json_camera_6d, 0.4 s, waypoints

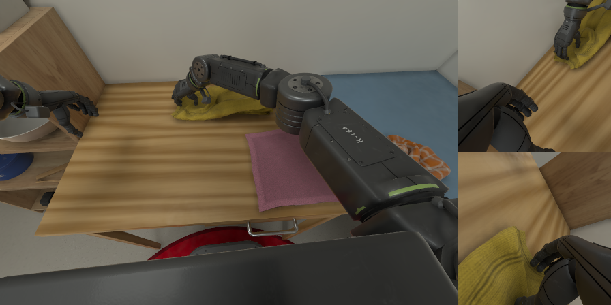R -157 -187 672, 0 24 97, -100 -1 0, 45, tips 12 11 105, 18 68 106, 4 68 105, -10 69 102, -23 70 92. L -359 -75 445, 1 54 84, -10 84 -53, 55, tips 13 -6 104, 18 -73 105, 3 -74 105, -10 -74 102, -23 -75 92. Base. Head -6 57. Camera 1265, 0 -54 -84
{"right": {"position": [-0.157, -0.187, 0.672], "rotation": [-0.006, 0.971, -0.238, -1.000, -0.005, 0.002], "gripper": 0.045, "thumb": [0.012, 0.011, 0.105], "index": [0.018, 0.068, 0.106], "middle": [0.004, 0.068, 0.105], "ring": [-0.010, 0.069, 0.102], "little": [-0.023, 0.070, 0.092]}, "left": {"position": [-0.359, -0.075, 0.445], "rotation": [0.995, 0.082, -0.061, -0.102, 0.839, -0.534], "gripper": 0.055, "thumb": [0.013, -0.006, 0.104], "index": [0.018, -0.073, 0.105], "middle": [0.003, -0.074, 0.105], "ring": [-0.010, -0.074, 0.102], "little": [-0.023, -0.075, 0.092]}, "base": [0.000, 0.000, 0.000], "head": [-0.100, 1.000]}

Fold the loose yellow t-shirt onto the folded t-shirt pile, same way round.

{"right": {"position": [-0.157, -0.187, 0.675], "rotation": [-0.006, 0.971, -0.238, -1.000, -0.006, 0.002], "gripper": 0.045, "thumb": [0.013, 0.011, 0.105], "index": [0.018, 0.068, 0.106], "middle": [0.004, 0.068, 0.106], "ring": [-0.010, 0.069, 0.102], "little": [-0.023, 0.070, 0.092]}, "left": {"position": [-0.359, -0.075, 0.445], "rotation": [0.995, 0.082, -0.061, -0.102, 0.839, -0.534], "gripper": 0.056, "thumb": [0.012, -0.006, 0.104], "index": [0.018, -0.073, 0.105], "middle": [0.003, -0.074, 0.105], "ring": [-0.010, -0.074, 0.102], "little": [-0.023, -0.075, 0.092]}, "base": [0.000, 0.000, 0.000], "head": [-0.100, 0.998]}
